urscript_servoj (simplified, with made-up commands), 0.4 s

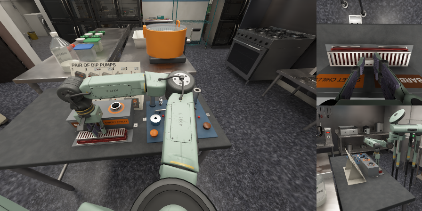R joints -3 103 -84 113 -75 90 -86, 441 392 869, 0 0 -100, -39 92 0, 23. Torso joints 601. Base. Camera 235 25 1335, 69 22 -69, 30 -95 0
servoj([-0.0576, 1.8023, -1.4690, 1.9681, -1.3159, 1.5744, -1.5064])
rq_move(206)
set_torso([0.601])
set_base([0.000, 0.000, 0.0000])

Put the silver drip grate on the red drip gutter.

servoj([-0.0576, 1.7966, -1.4779, 1.9684, -1.3244, 1.5686, -1.5079])
rq_move(225)
